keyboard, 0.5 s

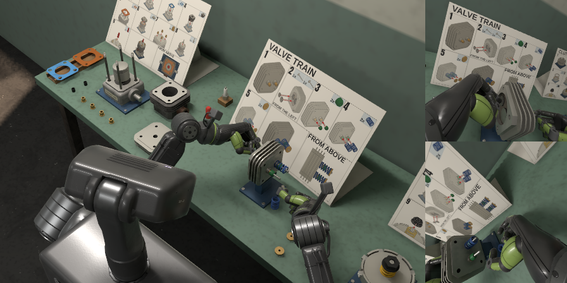R 199 1039 847, -50 26 83, 76 59 28, 22, tips 17 21 106, 17 73 107, 7 44 74, -10 40 66, -22 39 60. L 130 1011 955, 70 56 -44, -52 -1 -85, 0, tips 21 -44 80, 17 -48 124, 6 -44 74, -10 -40 66, -22 -39 60. Base. Camera 1127, 0 71 70, 100 0 0

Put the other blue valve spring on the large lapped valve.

R> a15 f14 w3 k11 q4 l16 x1 L> index -1 -1 1
